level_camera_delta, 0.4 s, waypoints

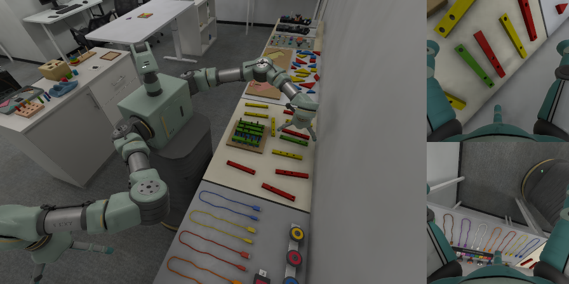R -446 641 140, 0 100 0, 50 0 87, 142, tips 0 -108 127, 96 55 129, -96 55 129. L 402 742 737, 22 87 45, 38 -50 78, 142, tips 0 101 134, 87 -51 134, -88 -51 134. Base. Camera 838, -4 75 66, 100 5 0

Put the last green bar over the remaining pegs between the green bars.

R500500500500500500500t500499499i500500500m500500500 L509550518501501500500t500500500i501500499m500500500 B500500500
